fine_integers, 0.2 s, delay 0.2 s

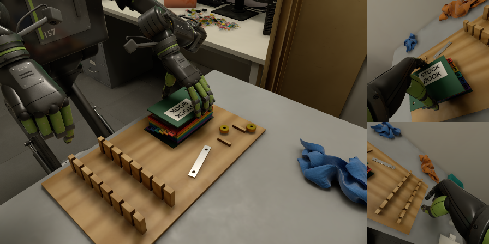R 455 -232 978, 0 0 -100, 100 0 0, 7, tips 15 31 125, 16 62 125, 7 44 74, -10 40 66, -22 38 60. L 466 83 869, 3 -7 -100, -100 -5 -2, 96, tips 10 18 120, 22 -107 123, 3 -107 122, -13 -117 115, -28 -114 95. Base. Camera 870 -370 1314, -51 58 -64, 75 66 -1
45505,-23188,97846,-22212,-22187,0,682,1546,3141,12468,1564,6239,12541,666,4406,7366,-1000,4049,6568,-2169,3847,5958,46599,8334,86866,22508,-21449,1004,9600,952,1755,12011,2217,-10653,12284,349,-10713,12171,-1259,-11708,11536,-2826,-11381,9519,0,0,0

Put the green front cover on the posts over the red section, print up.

45496,-23165,97854,-22212,-22191,-3,675,1539,3149,12469,1582,6275,12598,664,4410,7379,-1002,4050,6556,-2127,3861,5884,46574,8332,85912,22515,-21445,1016,9476,861,816,12313,2212,-10223,12377,354,-10185,12222,-1264,-11706,11540,-2828,-11379,9521,-12,-23,1
